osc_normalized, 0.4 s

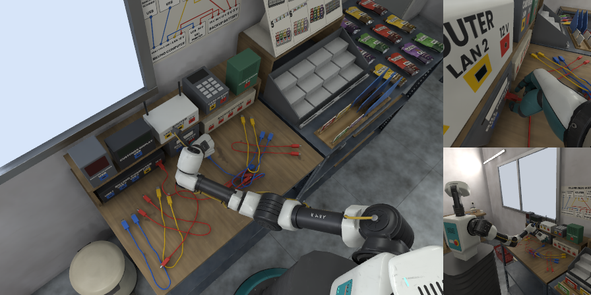R 617 -435 868, 45 -26 -86, -50 -87 0, 14, tips 15 26 124, 15 68 126, 7 43 69, -10 41 63, -22 40 58. Base. Camera 346 166 1967, 13 -49 -86, -94 -34 5

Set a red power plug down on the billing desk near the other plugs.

[-0.190, 0.049, 0.274, -0.065, -0.103, -0.118, 0.71, 0.000, 0.000, 0.000, 0.000, 0.000, 0.000, 0.002, -0.002, 0.010, 0.001, 0.001, 0.016, 0.000, 0.000, 0.000, 0.000, 0.000, 0.000]
